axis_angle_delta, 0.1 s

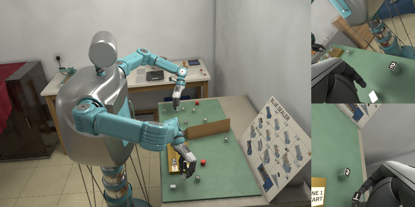R 427 -197 63, -20 -27 -94, 80 -61 1, 7, tips 15 31 124, 16 62 125, 7 43 67. L 349 422 57, 0 0 -100, 22 98 0, 23, tips 15 -21 124, 16 -73 125, 6 -44 74. Base. Camera 498 -1062 912, -17 86 -48, 99 14 -10

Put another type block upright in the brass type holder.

right position: -0.3 -0.3 0.2; rotation: 0.80 -0.60 0.00 25.6; gripper: 0.0; thumb: 0.2 1.6 -0.6; index: 0.2 -1.6 -0.6; middle: 0.0 0.0 -0.1
left position: 0.0 0.0 0.0; rotation: 1.00 0.08 -0.03 0.1; gripper: 2.3; thumb: 0.0 -0.1 0.0; index: 0.0 0.1 0.0; middle: 0.0 0.0 -0.1
base: 0.0 0.0 0.0
